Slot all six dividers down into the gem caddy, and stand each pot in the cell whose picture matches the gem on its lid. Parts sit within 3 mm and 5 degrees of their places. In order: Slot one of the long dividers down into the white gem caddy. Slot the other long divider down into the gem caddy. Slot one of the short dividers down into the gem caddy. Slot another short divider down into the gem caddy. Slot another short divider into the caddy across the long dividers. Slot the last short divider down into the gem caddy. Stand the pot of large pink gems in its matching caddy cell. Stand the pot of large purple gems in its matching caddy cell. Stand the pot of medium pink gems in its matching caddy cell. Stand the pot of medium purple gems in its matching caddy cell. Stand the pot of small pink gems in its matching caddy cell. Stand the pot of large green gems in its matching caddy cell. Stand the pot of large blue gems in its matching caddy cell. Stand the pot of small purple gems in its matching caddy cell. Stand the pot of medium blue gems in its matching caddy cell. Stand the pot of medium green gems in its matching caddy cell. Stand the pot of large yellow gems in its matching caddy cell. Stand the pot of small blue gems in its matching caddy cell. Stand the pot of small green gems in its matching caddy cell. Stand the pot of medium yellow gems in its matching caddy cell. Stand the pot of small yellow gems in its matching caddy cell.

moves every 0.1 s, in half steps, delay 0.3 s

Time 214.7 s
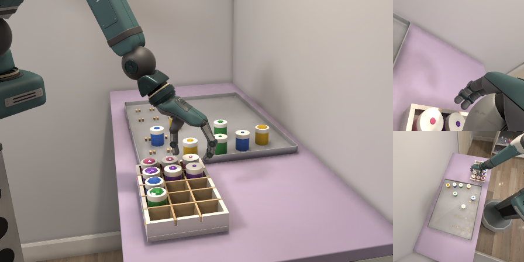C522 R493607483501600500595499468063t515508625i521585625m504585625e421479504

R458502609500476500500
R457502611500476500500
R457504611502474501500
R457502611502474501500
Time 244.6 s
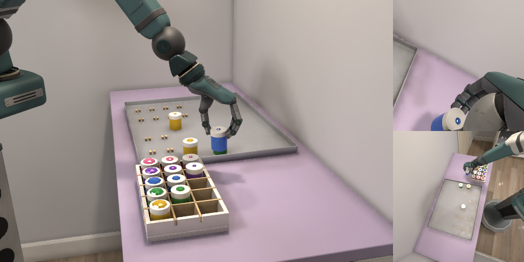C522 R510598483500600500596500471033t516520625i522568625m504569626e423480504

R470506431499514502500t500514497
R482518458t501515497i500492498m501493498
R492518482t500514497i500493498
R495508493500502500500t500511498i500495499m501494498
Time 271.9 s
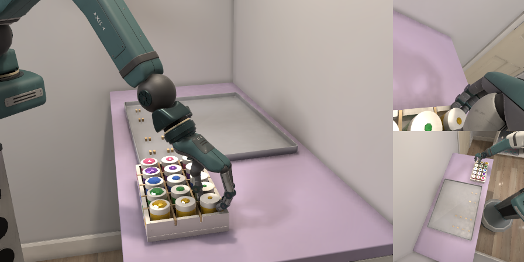C522 R506615436500600500584500445033t515521625i521568626m504570626e429498482

Rt500499500i500502500m499501500
R499502502t500497500i500504500m500504500
R499496502t500495500i499505500m500505500
R500474500t500486500i499517500m500515500
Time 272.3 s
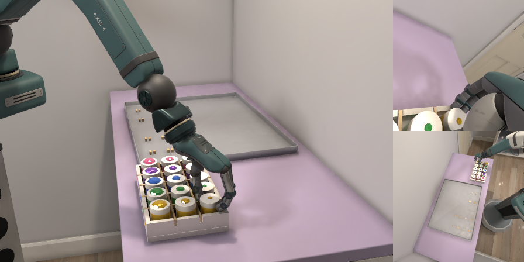C522 R506615436500600500584500445035t515520625i522568626m504571626e429498482

R499454506t500489500i500514500
R488450534500496500500t500494499m500508499
R477460567500492500500
R470468591500488500500
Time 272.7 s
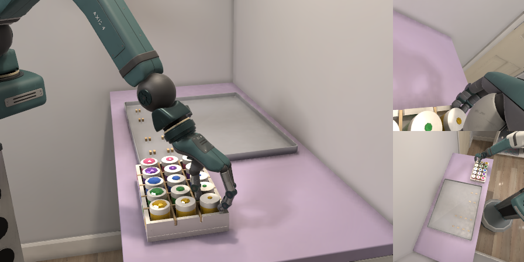C522 R506612436500600500584500445054t515511625i521580626m504581626e427495483

R468474599502486501500
R468476599502486501500
R467478601502486501500
R469478602502484501500
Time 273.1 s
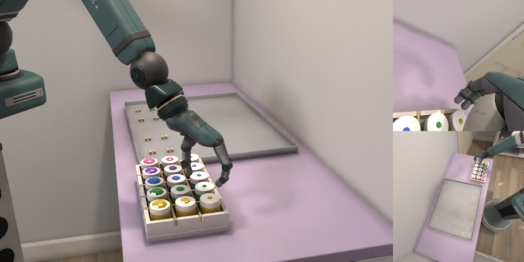C522 R501604450501600500587499450062t515508624i522585626m504585625e422484492

R468478603502484501500
R468478603502482501500
R469478602502482501500
R471478603502480501500
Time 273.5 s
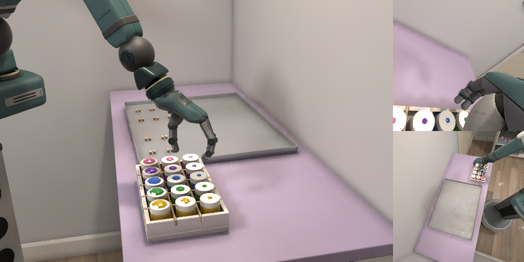C522 R494599470500600500591499460062t515508624i522585626m504585625e416476501

R470476604502480501500
R467476605502478501500
R468478603502478501500
R470480600502478501500
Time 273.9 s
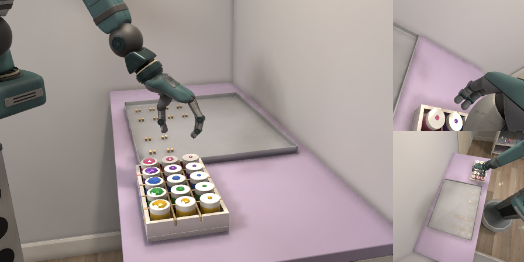C522 R487595490500600500596500472062t515508624i522585626m504585625e408469510

R474480593502480501500
R479484575502482501500
R485488556500488500500
R494494531500494500500
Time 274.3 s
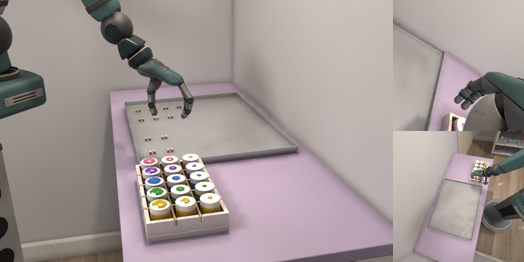C522 R480590509500600500599500486062t515508624i522585626m504585625e400465517

R498498515502498501500
hold
R501500503
hold
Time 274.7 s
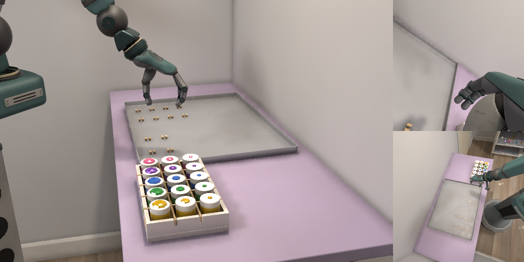C522 R477588518500600500600500494062t515508624i522585626m504585625e397464519

hold
hold
hold
hold
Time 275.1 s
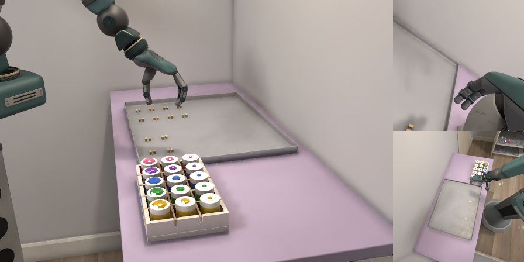C522 R477588518500600500600500494062t515508624i522585626m504585625e397464519

hold
hold
hold
hold
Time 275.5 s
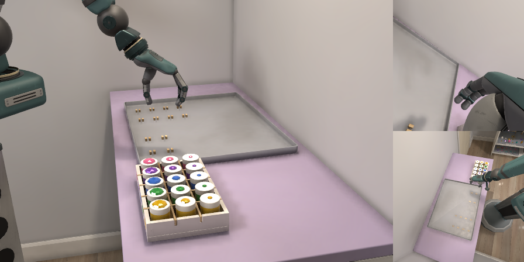C522 R477588519500600500600500494062t515508624i522585626m504585625e397464519

hold
hold
hold
hold
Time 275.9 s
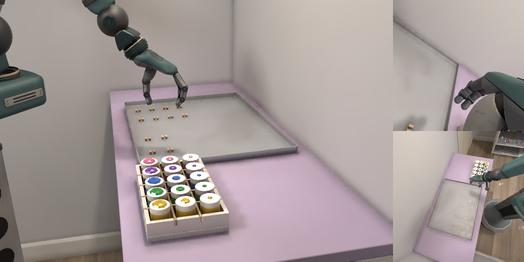C522 R477588519500600500600500494062t515508624i522585626m504585625e397464519

done
